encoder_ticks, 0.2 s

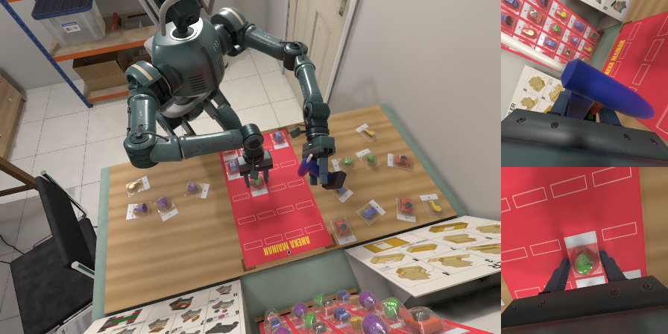R joints 104 37 -105 95 -91 83 92, 521 -186 865, 17 -11 -98, -56 -83 0, 56. L joints 92 4 -87 50 -79 26 -84, 704 -119 994, 58 -72 -38, -48 7 -87, 44. Torso joints 270. Base. Camera 804 -491 1661, -37 36 -86, 76 65 -5
3235,2464,850,3128,1015,2989,3095,56,3092,2097,1055,2617,1154,2347,1096,44,270,0,0,2048

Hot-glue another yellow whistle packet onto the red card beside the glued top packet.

3238,2465,852,3129,1017,2992,3094,56,3093,2098,1054,2619,1154,2346,1098,41,270,0,0,2048
